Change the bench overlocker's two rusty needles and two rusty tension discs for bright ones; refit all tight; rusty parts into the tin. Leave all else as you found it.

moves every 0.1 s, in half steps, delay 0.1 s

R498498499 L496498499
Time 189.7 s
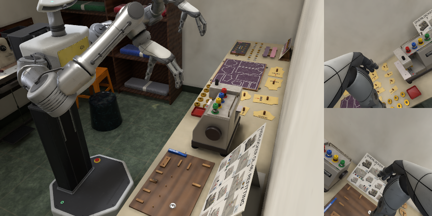C533 R497610464500600500592500462104t509490633i525612635m507613635r489613631e417593416 L532609589500600500408500538104t509510633i525388635m506387635r489387631e479606669

B501503500
B503512499
B505524498
B507536496
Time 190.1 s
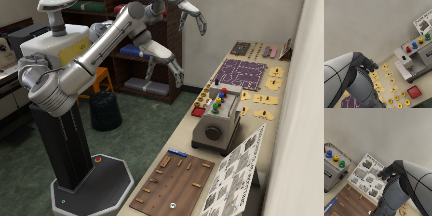C533 R499610466500600501592500462104t509490633i525612635m507613635r489613631e420593420 L534608591500600500408500538104t509510633i525388635m506387635r489387631e482606673

B510546496
R501498510 B512554495
B513559495
B513561494
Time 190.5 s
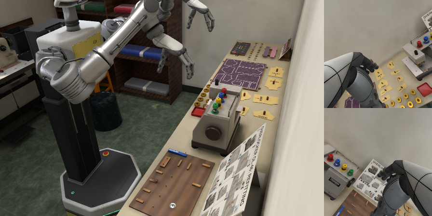C533 R511610485500600500592500460104t509490633i525612635m507613635r489613631e431593438 L548609609500600500408500540104t509510633i525388635m506387635r489387631e497606690

B513562494
B513561495
B512556495
L498498499 B510549496
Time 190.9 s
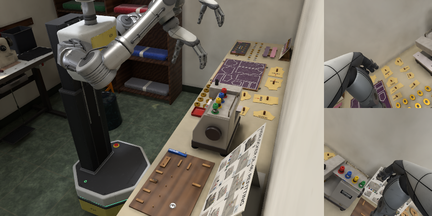C533 R525610505500600500591500459104t509490633i525612635m507613635r489613631e444593459 L564609629500600500409500541104t509510633i525388635m506387635r489387631e514606710

B508541496
B506530497
B504519498
hold
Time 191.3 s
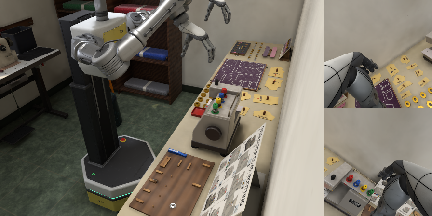C533 R533610515500600500591500458104t509490633i525612635m507613635r489613631e450593470 L573609639500600500409500542104t509510633i525388635m506387635r489387631e524606720

hold
hold
hold
hold
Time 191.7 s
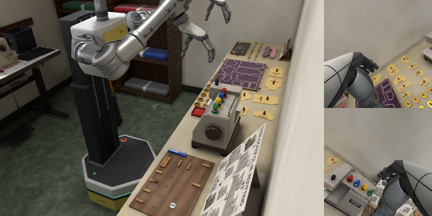C533 R532610514500600500591500458104t509490633i525612635m507613635r489613631e451593470 L572609638500600500409500542104t509510633i525388635m506387635r489387631e524606720

hold
hold
hold
hold
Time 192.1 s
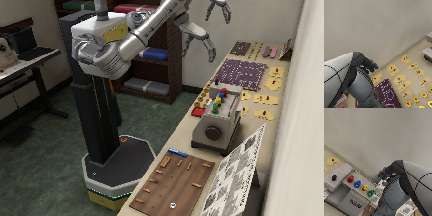C533 R533610515500600500591500458104t509490633i525612635m507613635r489613631e451593470 L573609638500600500409500542104t509510633i525388635m506387635r489387631e524606720

R496504499 L496502499
R498516501e502520501 L498516501e505520495
R498532501e502536501 L498532501e505538495
R498546499e502548501 L498544499e505548495
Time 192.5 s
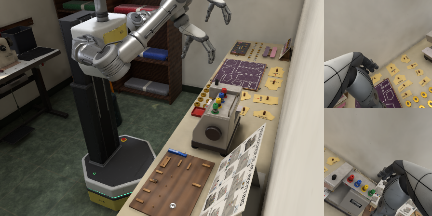C533 R532614515500600500591500458104t509490633i525612635m507613635r489613631e451597470 L573613638500600500409500542104t509510633i525388635m506387635r489387631e524610720

R498552499e502552499 L498550499e502550499
R496548499e502550499 L496548499e502548499
R496538499e502542501 L496538499e503544497
R496538499e502542501 L496536501e505544495
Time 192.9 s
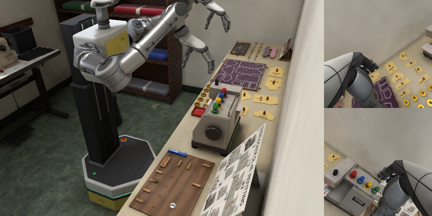C533 R532625515500600500591500458104t509490633i525612635m507613635r489613631e451607470 L573624638500600500409500542104t509510633i525388635m506387635r489387631e523620721

R498540499e502544501 L498540501e505544495
R498536501e503542503 L498536499e505542495
R498524501e505534503 L498524499e506536490
hold
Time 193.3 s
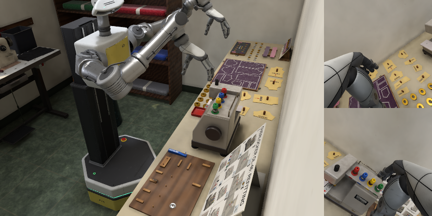C533 R533633515500600500591500458104t509490633i525612635m507613635r489613631e451615470 L573631638500600500409500542104t509510633i525388635m506387635r489387631e524628720

hold
R496498499
hold
hold
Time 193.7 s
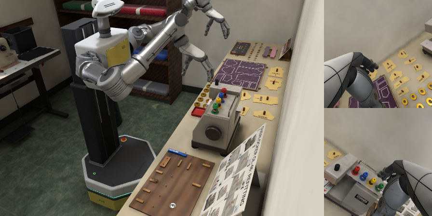C533 R532632515500600500591500458104t509490633i525612635m507613635r489613631e451615470 L573631638500600500409500542104t509510633i525388635m506387635r489387631e524628720

hold
Li498500500m499509500r500503500
Li496500500m499532493r499526500
Li493500500m499557471r499558482
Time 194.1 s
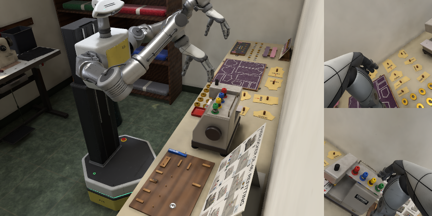C533 R532633515500600500591500458104t509490633i525612635m507613635r489613631e451615470 L573631638500600500409500542101t509510633i523387635m506399635r488393632e524628720

Li493500500m501552453r500564454
Lm502532454r501541445
Lr502515461
Lr501502485
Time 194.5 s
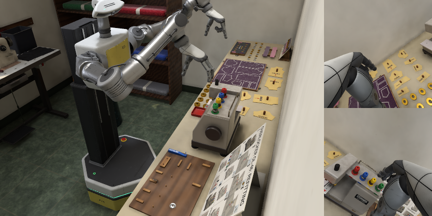C533 R532633515500600500591500458104t509490633i525612635m507613635r489613631e451615470 L573631638500600500409500542074t509510633i516388634m507452584r489456578e524628720

Lm500501497r501500493
hold
Lm500500499
hold
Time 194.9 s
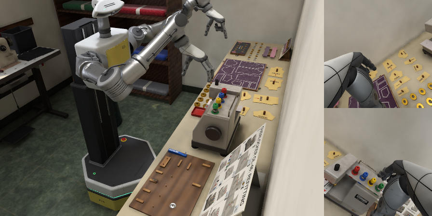C533 R532633515500600500591500458104t509490633i525612635m507613635r489613631e451615470 L573631638500600500409500542074t509510633i516388634m507453581r490456572e524628720

hold
Ri499500500m500498500
Ri497500500m499479498r499489501
Ri494500500m498453484r499455493
Ri493500499m500441458r500436468
Rm501457453r501445443
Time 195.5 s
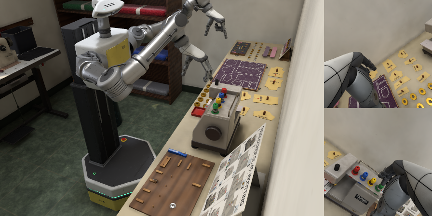C533 R532633515500600500591500458083t509490633i519612635m505566619r487569624e451615470 L573631638500600500409500542074t509510633i516388634m507453581r490456572e524628720

Rm502481466r502474449
hold
Rm500498493r500500492
Rm500500495r500500497
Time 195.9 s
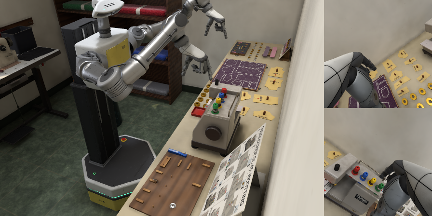C533 R532633515500600500591500458074t509490633i517612634m507547584r489543573e451615470 L573631638500600500409500542074t509510633i516388634m507453581r490456572e524628720

Rm500500496
hold
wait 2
R499502504502500499500
R502508516507500496500
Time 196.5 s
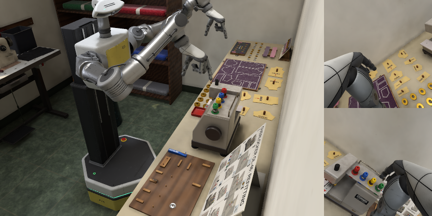C533 R533633515500600501591500458074t509490633i517612634m507547581r489543572e451616471 L573631638500600500409500542074t509510633i516388634m507453581r490456572e524628720

R506518529515500494500e502510499
R510528545523498494500e499510498
R513534563533498491500e501518498
R511540578543500490500e503528497
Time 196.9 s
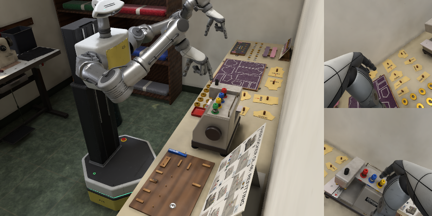C533 R536639526505598517591503459074t509490633i517612634m507547581r489543572e451618470 L573631638500600500409500542074t509510633i516388634m507453581r490457572e524628720

R505542594552502494500e503530497
R498544608563504497500e501532496
R490538617573508503500e501538496
R481532621584512510500e498540494
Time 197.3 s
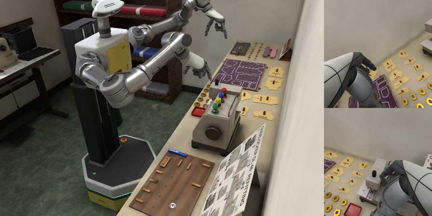C533 R536647550508582557590519460074t509490633i517612634m507547581r489543572e452624470 L573631638500600500409500542074t509510633i516388634m507453581r490456572e524628720

R473522621594516518500e496542495
R467508613601520528500e494548493
R463496599606524539500e494554493
R466488582609528551500e492554494
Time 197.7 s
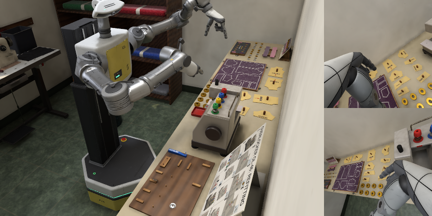C533 R530648577509525596576561477074t509490633i517612634m507547581r489543571e451632469 L573631638500600500409500542074t509510633i516388634m507453581r490456572e524629720

R473482559611532559500e490556494
R482482534613534566500e488554495
R492490510611534571500e489558499
R503500489608536576500
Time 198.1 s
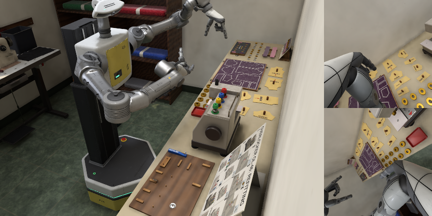C533 R528642585539458582538589527074t509490633i517612634m507547581r489543571e449641468 L573632638500600500409500542074t509510633i516388634m507453581r490456572e524629720

R509516471606536577500
R511532458601538574500e486564502
R511550449596538571500e486556502
R508562444588538565500e486548502
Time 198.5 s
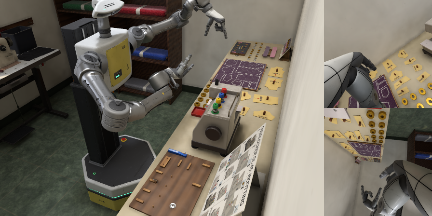C533 R533648574583450527509559580074t509490633i517612634m507547581r489543571e446651468 L573631638500600500409500542074t509510633i516388634m507453581r490456572e524628720

R501570442579538561500e484542500
R495574445571536553500e485536500
R491574451560534546500e488530501
R486568456550532538500e490526503
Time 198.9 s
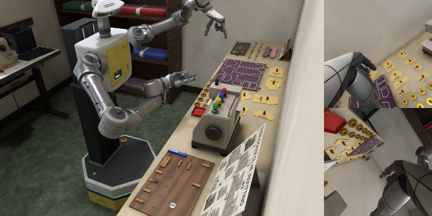C533 R534665561598486484518515597074t509490633i517612634m507547581r489543571e443659468 L573631638500600500409500542074t509510633i516388634m507453581r490456572e524628720

R484558463540528533500e492520502
R484546473532522525500e494516502
R486534481521516517500e499508504
R491518488511510509500e501502502
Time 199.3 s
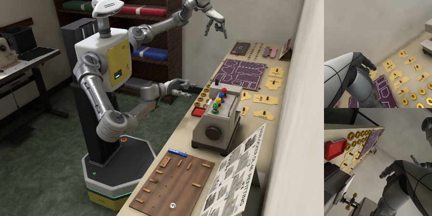C533 R531677554594510467533496594074t509490633i517612634m507547581r489543571e442662468 L573631638500600500409500542074t509510633i516388634m507453581r490456572e524628720

R495506495505506503500e502502501
hold
hold
hold
